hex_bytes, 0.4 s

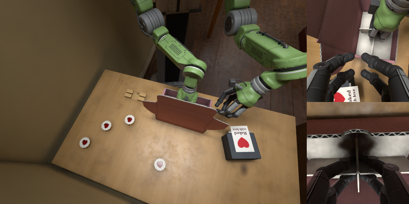R 110 724 296, -9 96 -28, 95 -1 -32, 1, tips 18 -9 146, 18 9 146, -18 9 146, -18 -9 146. L 241 572 235, -48 87 -13, 18 24 95, 12, tips 18 13 147, 18 -14 147, -18 -13 147, -18 14 147. Base. Camera 1561, -6 90 43, 100 6 0

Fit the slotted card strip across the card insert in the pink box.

800800800800800800CB08007438028008C18038008BA802800746802800800800800800800E88800800800800800800800800800800800800800800800
